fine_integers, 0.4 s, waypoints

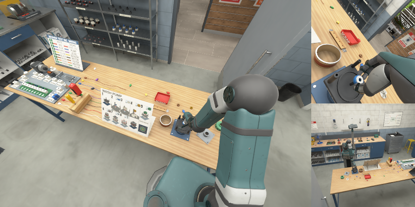R 413 247 142, 0 0 -100, 84 55 0, 20, tips 15 26 124, 24 61 126, 6 61 125. Base. Head 35 56. Camera -2 214 915, 46 32 -83, 57 -82 0
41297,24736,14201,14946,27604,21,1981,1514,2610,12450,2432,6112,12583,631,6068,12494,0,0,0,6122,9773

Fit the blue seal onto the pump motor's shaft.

41371,24727,13070,14945,27609,26,502,1595,3728,12157,2309,5505,12382,586,5603,12327,-6,1,-1,6106,9760
